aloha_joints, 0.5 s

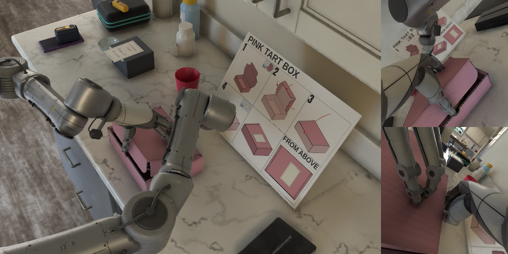R joints 78 32 -59 60 104 -64 -37, 782 -47 39, -4 8 -100, 27 96 6, 8, tips 17 40 132, 24 64 134, 7 66 134, -11 69 131. L joints 69 33 -61 113 39 -82 62, 651 -41 94, 14 -3 -99, -89 44 -14, 104, tips 8 13 132, 24 -113 135, 6 -113 135, -12 -113 131. Torso joints 680. Base. Camera 237 -742 976, 44 55 -71, 78 -62 0
[1.211, 0.571, -1.056, 1.974, 0.677, -1.425, 1.079, 1.00, 0.008, 0.013, 0.132, 0.024, -0.113, 0.135, 0.006, -0.113, 0.135, -0.012, -0.113, 0.131, 1.358, 0.559, -1.026, 1.052, 1.819, -1.120, -0.644, 0.08, 0.017, 0.040, 0.132, 0.024, 0.064, 0.134, 0.007, 0.066, 0.134, -0.011, 0.069, 0.131, 0.680, 0.000, 0.000, 0.000]

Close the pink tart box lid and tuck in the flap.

[1.232, 0.564, -1.023, 1.952, 0.864, -1.485, 1.054, 0.87, 0.009, 0.004, 0.135, 0.027, -0.107, 0.137, 0.006, -0.112, 0.135, -0.012, -0.114, 0.131, 1.358, 0.564, -1.030, 1.067, 1.815, -1.115, -0.632, 0.15, 0.016, 0.036, 0.133, 0.025, 0.066, 0.135, 0.007, 0.068, 0.135, -0.011, 0.069, 0.131, 0.680, 0.000, 0.000, 0.000]
